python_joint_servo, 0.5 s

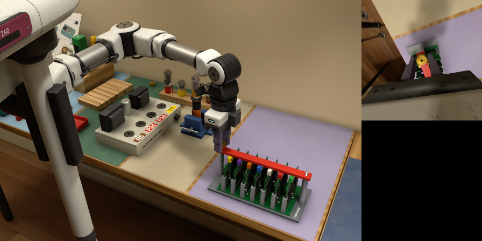R joints 13 92 88 110 87 91 166, 418 -434 126, 0 0 -100, 94 -33 0, 32. Torso joints 645. Base. Camera -398 -576 751, 80 25 -55, 27 -96 -4
arm.servo_j([0.219, 1.606, 1.534, 1.923, 1.525, 1.592, 2.905])
arm.gripper.move(0.032)
torso.move(0.645)
base.move(0.000, 0.000, 0.000)

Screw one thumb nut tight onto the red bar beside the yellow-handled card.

arm.servo_j([0.218, 1.619, 1.543, 1.923, 1.516, 1.578, 2.361])
